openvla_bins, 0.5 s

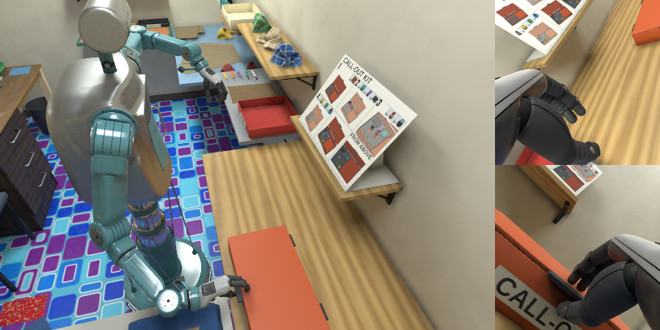R -24 394 973, 69 40 60, 67 -65 -34, 27, tips 15 26 125, 21 67 126, 4 68 126. L -143 -292 1372, 6 82 57, -89 -22 41, 39, tips 15 -20 124, 21 -74 125, 4 -74 126. Base. Camera 1012, 0 -75 -66

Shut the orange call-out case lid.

128 126 127 128 129 127 68 128 128 128 128 128 127 128 128 128 128 128 128 128 128 128 104 128 128 128 128 128 128 128 128 128 128 128 128
